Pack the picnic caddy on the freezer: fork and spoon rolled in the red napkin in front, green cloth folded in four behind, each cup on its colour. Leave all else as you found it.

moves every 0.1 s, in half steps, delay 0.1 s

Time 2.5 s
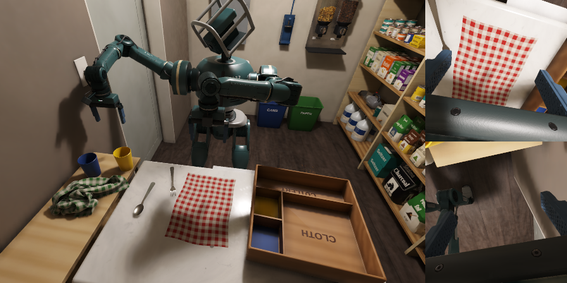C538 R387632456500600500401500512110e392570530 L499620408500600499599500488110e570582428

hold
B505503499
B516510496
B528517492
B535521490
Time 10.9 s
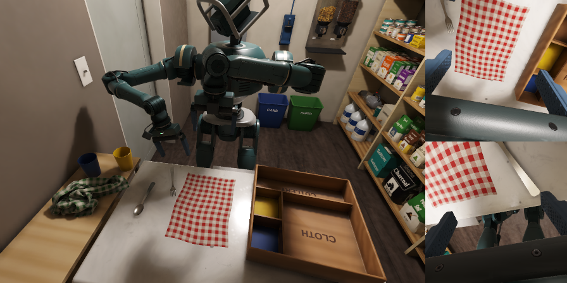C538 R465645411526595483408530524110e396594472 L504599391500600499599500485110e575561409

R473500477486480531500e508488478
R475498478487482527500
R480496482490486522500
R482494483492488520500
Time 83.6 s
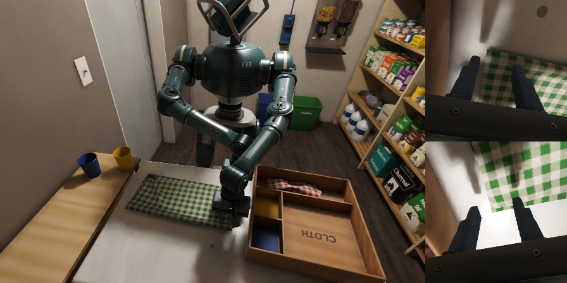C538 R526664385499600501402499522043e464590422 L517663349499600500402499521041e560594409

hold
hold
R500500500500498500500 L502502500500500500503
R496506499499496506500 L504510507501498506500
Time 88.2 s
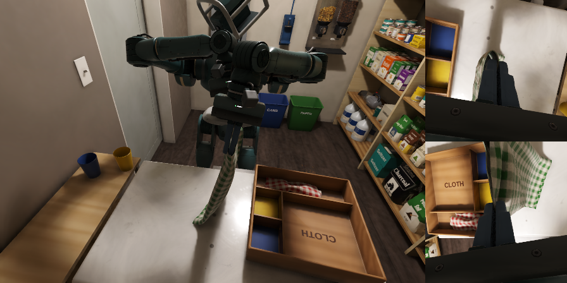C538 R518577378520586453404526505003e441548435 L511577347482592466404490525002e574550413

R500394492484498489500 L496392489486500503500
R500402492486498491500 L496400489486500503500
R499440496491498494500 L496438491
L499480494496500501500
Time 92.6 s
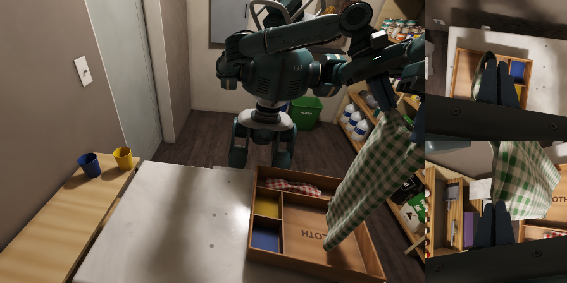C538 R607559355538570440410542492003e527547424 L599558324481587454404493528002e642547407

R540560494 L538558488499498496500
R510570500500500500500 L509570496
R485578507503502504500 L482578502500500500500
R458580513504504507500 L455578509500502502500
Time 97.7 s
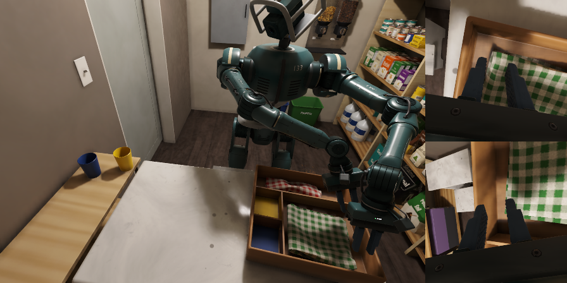C538 R615646352529581450407536504026e536589417 L607646320493591460403503523026e655585401

R480450504 L480448504
R492484502
hold
L500502500
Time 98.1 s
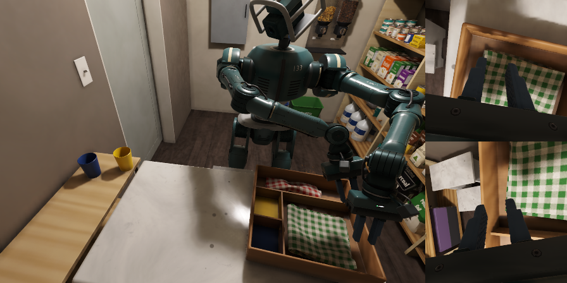C538 R612637353529581450407536504026e530582415 L604637321494591460403503523026e654578401

R495496503500500500540 L501494506500498500540
R468476523500504502540 L509466527500498500540
R437456543503510504540 L518436549502498502540
R421450555503514505540 L521424561502496502540
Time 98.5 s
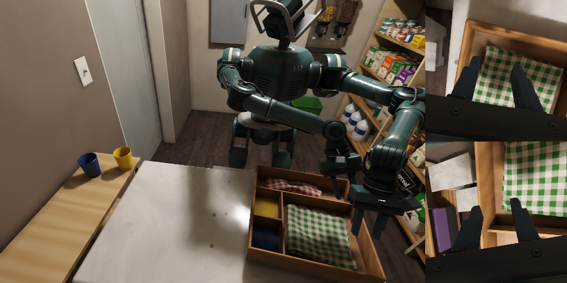C538 R605632358527582450407535508046e522577415 L606630327494592460402503522049e660574404

R417456555503514505540 L521424563504496501540
R412470550503512505540 L521424561504496501540
R406482550503512505540 L520430557504496501540
R402490548505512505537 L511456536504498499534
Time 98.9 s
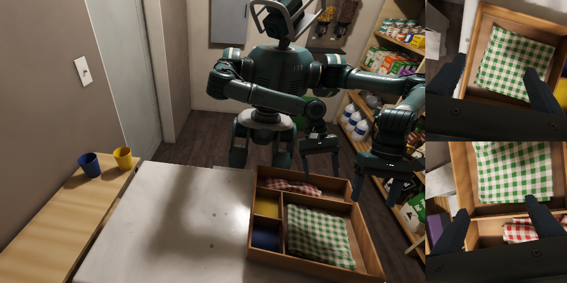C538 R586625370519584449407532517082e504569417 L610613340494592462402501519085e670566410

R399496547505512505500e420478526
R399502543503514505500e423478532
R399502545504514507500
R397502547506512507500
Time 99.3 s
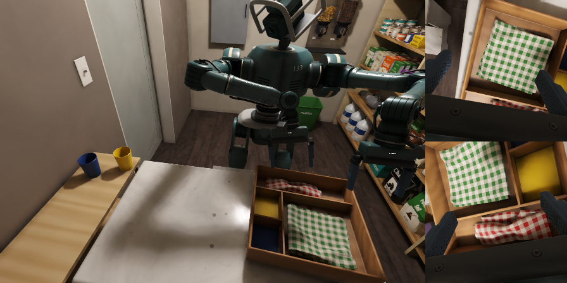C538 R566624378512585449408528526110e490565422 L611612342494593463402502519110e671565411

R397502545505512505500 L500498500
R399502545503514505500
R399502545503514505500
R399502543505512505500
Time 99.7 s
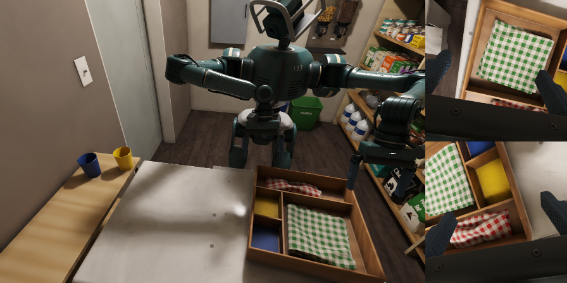C538 R541624389503587450410524536110e468564436 L611611342494593463402502519110e671565411

R396504539505512505500e433502573
R395506536504512507500
R396506531503514505500
R395508527505514505500
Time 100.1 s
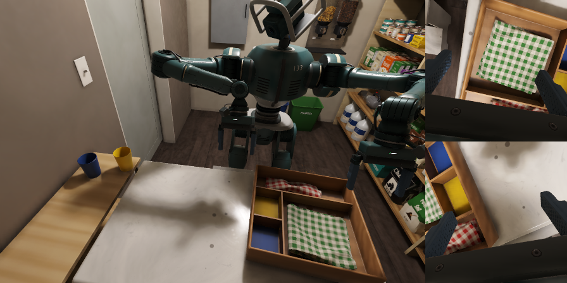C538 R521625397496588452412520544110e457565449 L611611342494593463402502519110e671565411

R395510523505512505500
R393510524503512505500
R395510523503512505500
R395508523503512505500
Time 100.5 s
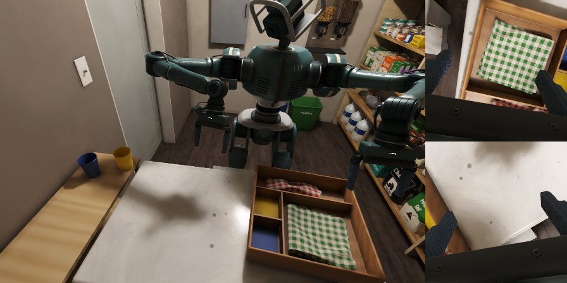C538 R497627402489589455416516552110e445572469 L611611342494593463402502519110e671565411

R395508523503514505500
R395510523503514505500
R394510521503512505500
R394508521503512505500
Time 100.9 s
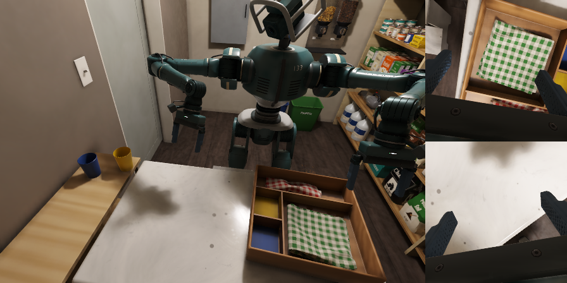C538 R473629407481589459421512561110e441579489 L611611342494593463402502519110e671565411

R396508523503512505500
R396510523503514505500
R395512523503514505500e509520545
R397516527503512505500e509522543
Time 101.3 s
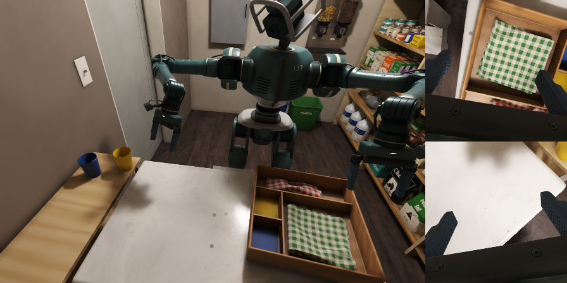C538 R450631412474589463427507568110e442584503 L611611342494593463402502519110e671565411

R400520528503512505500e509520533
R400524530503512505500
R400526530501512506500
R400528532501512506500
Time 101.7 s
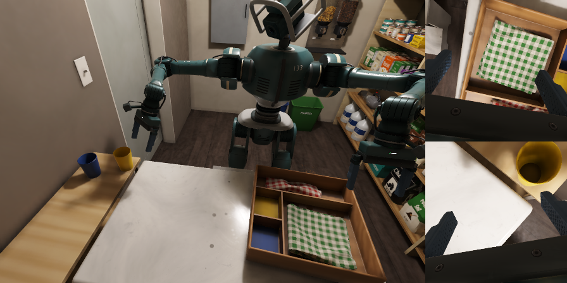C538 R427636419468589468433503575110e443588511 L611611342494593463402502519110e671565411

R406526531503512505500
R443516520503508504500
hold
hold
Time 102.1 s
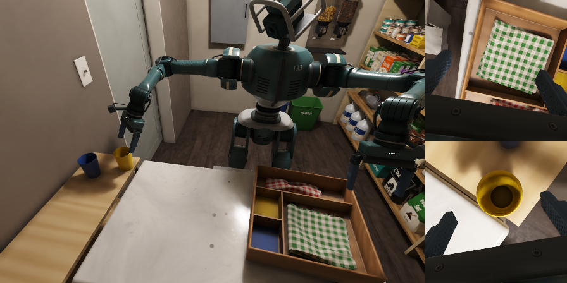C538 R411641424463589471439500579110e444589514 L611611342494593463402502519110e671565411

hold
hold
hold
R484520491500500500490
R468542484
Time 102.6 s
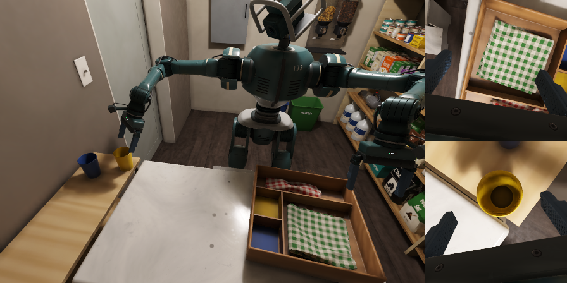C538 R411641424463588471439500579110e444589514 L611611342494593463402502519110e671565411

R468550484
R477544488
R489528494
R498516498
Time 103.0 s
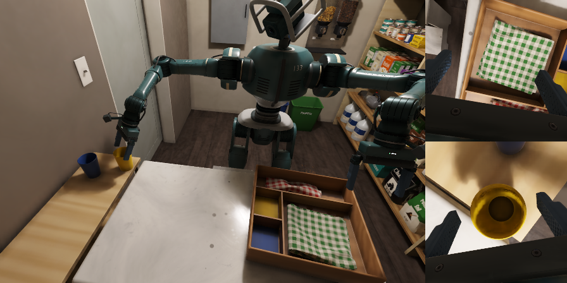C538 R405651421463588472439500579100e442586507 L611611342494593463402502519110e671565411

R500508498
hold
hold
R500500502500500500466
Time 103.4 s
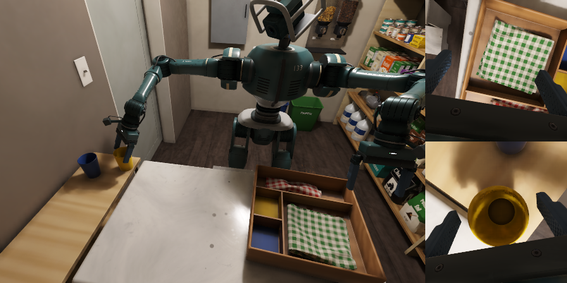C538 R405653420463588471439500579100e442586507 L611611342494593463402502519110e671565411

hold
hold
hold
hold
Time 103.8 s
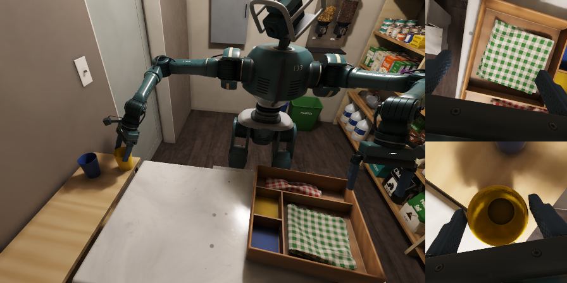C538 R405653421463588471439500579077e442586507 L611611342494593463402502519110e671565411

hold
hold
hold
R511458496500492500500
R524420489500484500500e506512519
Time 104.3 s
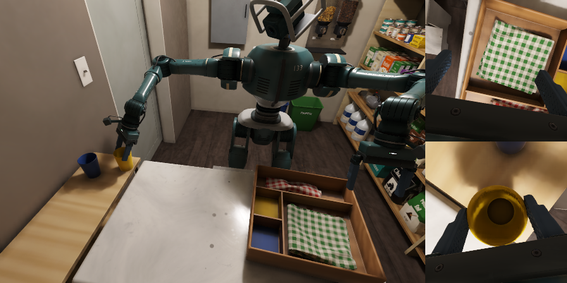C538 R405652421463588471438500579070e442586507 L611611342494593463402502519110e671565411

R542412483500480500500
R557426478500480500500
R570440474500480500500
R580450470500480500500
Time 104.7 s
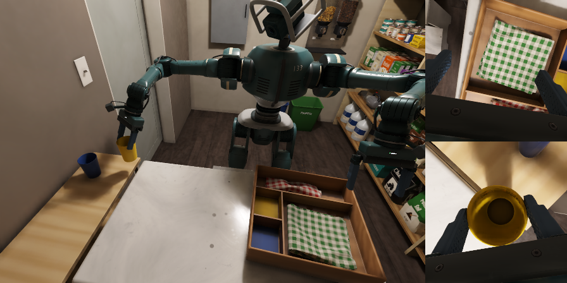C538 R418632416468588465426500567070e443588510 L611611342494593463402502519110e671565411

R587462468500480500500
R593476465500480500500
R595488465500480500500
R595494465500480498500
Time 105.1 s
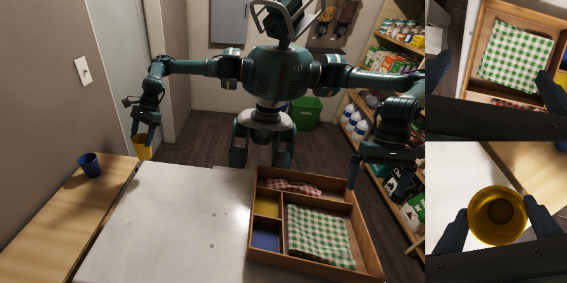C538 R435626409473588461417500556070e442585506 L611611342495593463402502519110e671565411

R597498464500480498500
R599500464500480500500
R598500462500480500500
R598500462500480498500e503470434
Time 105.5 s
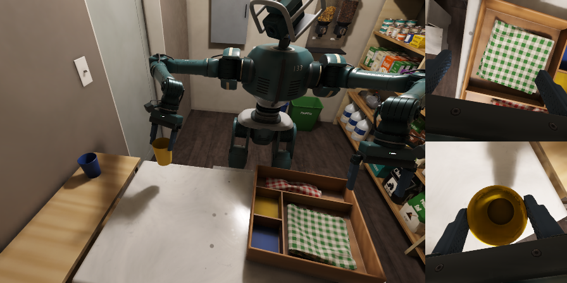C538 R457626401479588458410499543070e441582496 L611611342495593463402502519110e671565411

R599500464500480498500e507464431
R597500464500480500500
R597500464500480500500
R598500462500480500500
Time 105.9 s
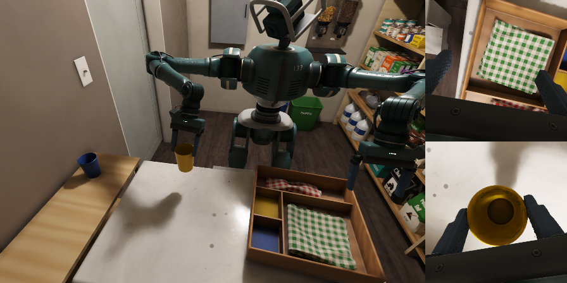C538 R482626392487588455404500527070e443573476 L611611342495593463402502519110e671565411

R598500462500480500500
R599500464500480498500
R599500464500480498500e541474420
R597500464500480500500e547476421
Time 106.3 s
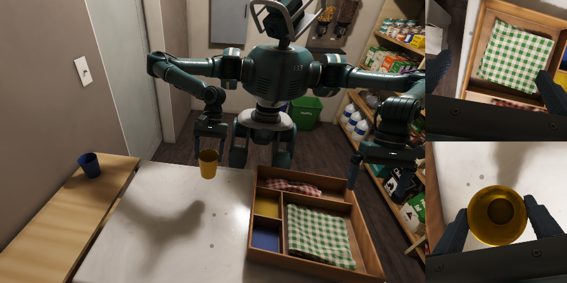C538 R504626384494588454401500512070e451568457 L611611342495593463402502519110e671565411

R596500462500482500500
R598502462500482498500
R599500464500484498500
R597502466500488500500
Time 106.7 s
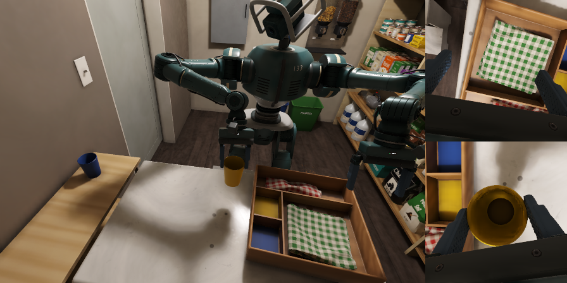C538 R524626376500589453400500500070e460566444 L611611342495593463402502519110e671565411

R595506465498492500500
R593512465e574496442
R580524472
R565538479500498500500
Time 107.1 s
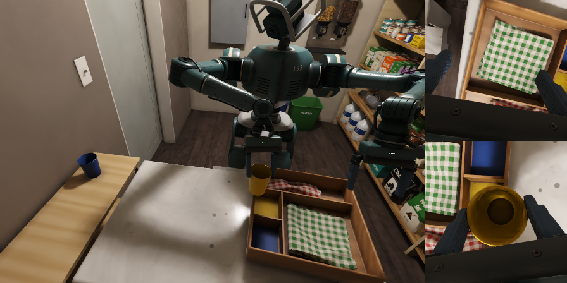C538 R545628369502588453400500495070e476566429 L611611342495593463402502519110e671565411

R544558485
R525570491
R509574496
R504568499
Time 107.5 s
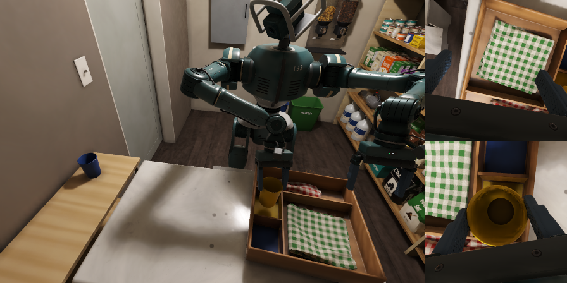C538 R554644365503589454400500494070e487574422 L611611342495593463402502519110e671565411

R500546502
R498522502500500500516
R498508500500500500500
hold
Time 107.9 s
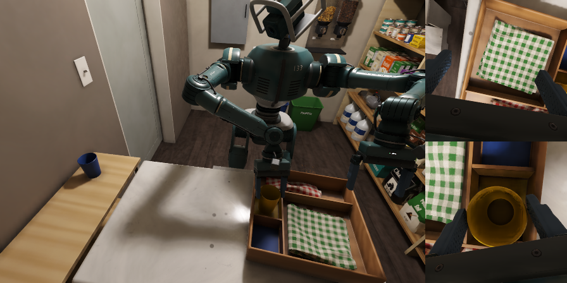C538 R554651366503588454400500494080e488578421 L611611342494593463402502519110e671565411

hold
hold
hold
R494460511500502500500
R484424524500504500500
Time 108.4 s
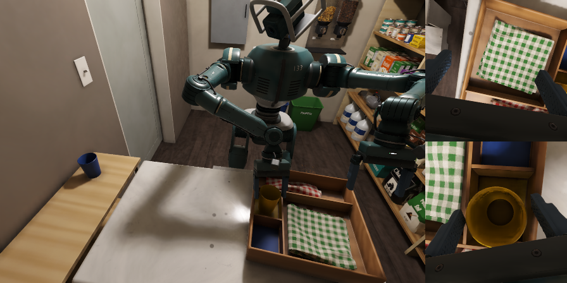C538 R553647366502588453400500495086e487576422 L611612342494593463402502519110e671565411

R466422535500508500500
R452438544500510500524
R436456546500514500500
R423472544500516500500
